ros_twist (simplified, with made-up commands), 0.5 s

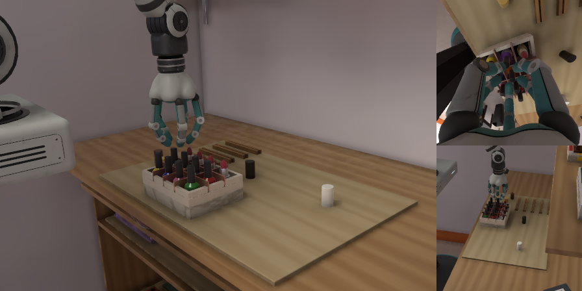R 452 88 995, 0 0 -100, 33 -95 0, 33, tips 0 -24 147, 23 -7 147, 14 20 147, -14 20 146, -23 -8 146. Base. Camera -29 -739 1270, 56 78 -30, 80 -59 -5

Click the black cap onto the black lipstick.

twist: {linear: {x: 0.217, y: -0.065, z: -0.013}, angular: {x: 0.00, y: 0.00, z: 0.60}}
gripper: {position: 0.033}
thumb: {thumb_x: 0.000, thumb_y: 0.000, thumb_z: 0.000}
index: {index_x: 0.000, index_y: 0.000, index_z: 0.000}
middle: {middle_x: 0.000, middle_y: 0.000, middle_z: 0.000}
ring: {ring_x: 0.000, ring_y: 0.000, ring_z: 0.000}
little: {little_x: 0.000, little_y: 0.000, little_z: 0.000}
cmd_vel: {linear: {x: 0.000, y: 0.000}, angular: {z: 0.000}}
